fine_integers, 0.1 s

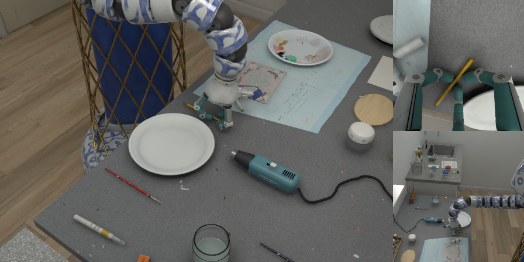R 522 205 3, -4 -11 -99, 70 -71 5, 22, tips 0 -19 133, 16 9 133, -16 9 132. Camera 1344 3 782, -71 13 -70, 17 99 1
52249,20496,309,28244,11611,-1264,2206,0,-1922,13294,1642,934,13259,-1644,949,13238

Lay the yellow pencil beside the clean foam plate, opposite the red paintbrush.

52269,20489,2988,28245,11607,-1263,2278,0,-1869,13246,1681,945,13277,-1678,973,13265
